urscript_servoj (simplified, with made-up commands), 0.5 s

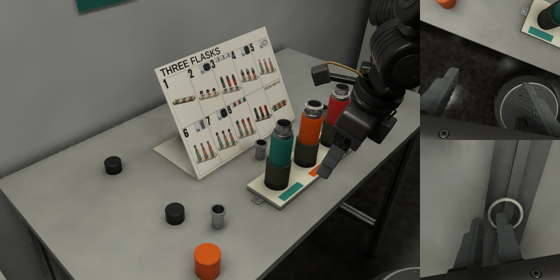R joints 92 43 -125 120 -60 -14 -109, 407 -305 35, 0 0 -100, 100 3 0, 17. L joints 131 62 -122 132 -73 5 -35, 442 375 272, 26 -6 -96, -21 -98 0, 74. Torso joints 763. Base. Camera 413 944 687, 34 -74 -58, -91 -42 0
right: servoj([1.6040, 0.7497, -2.1773, 2.0860, -1.0428, -0.2519, -1.9070])
right: rq_move(216)
left: servoj([2.2862, 1.0853, -2.1223, 2.2967, -1.2733, 0.0832, -0.6104])
left: rq_move(84)
set_torso([0.763])
set_base([0.000, 0.000, 0.0000])

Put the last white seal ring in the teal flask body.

right: servoj([1.5730, 0.7440, -2.1796, 2.0590, -1.0238, -0.2682, -1.9290])
left: servoj([2.2856, 1.0851, -2.1226, 2.2956, -1.2729, 0.0832, -0.6114])
set_base([0.000, 0.000, 0.0001])
